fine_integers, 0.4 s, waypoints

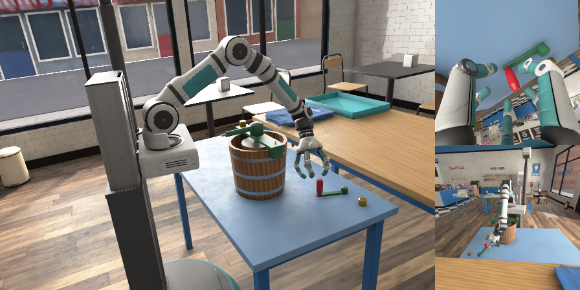R 628 -74 797, -5 -55 -83, -7 -83 56, 69, tips 0 -42 147, 40 -13 147, 25 34 147, -25 35 147, -40 -13 147. Base. Camera 38 -1109 1412, 18 91 -37, 97 -23 -10
62839,-7433,79709,25483,-1135,-411,6860,0,-4181,14680,3987,-1291,14684,2498,3427,14657,-2503,3457,14661,-4041,-1326,14654,0,0,0

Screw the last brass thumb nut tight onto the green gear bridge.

66035,-11278,82709,26436,3721,737,4528,0,-2935,14685,2914,-909,14697,1857,2558,14668,-1871,2590,14671,-3020,-1029,14663,-34,9,0
